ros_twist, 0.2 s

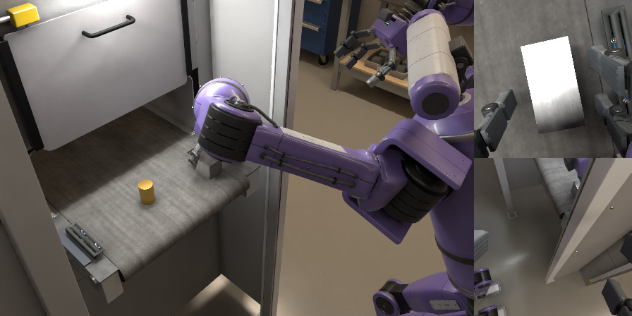R 370 -86 310, 33 66 -68, 88 -48 -4, 128. L 640 202 56, 36 0 -93, 0 -100 0, 87. Camera -137 889 904, 53 -56 -64, -73 -69 -1

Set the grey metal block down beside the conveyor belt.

right_twist: {linear: {x: 0.000, y: 0.000, z: 0.000}, angular: {x: 0.00, y: 0.00, z: 0.00}}
right_gripper: {position: 0.128}
left_twist: {linear: {x: -0.089, y: 0.024, z: 0.165}, angular: {x: -0.05, y: 0.04, z: -0.02}}
left_gripper: {position: 0.120}
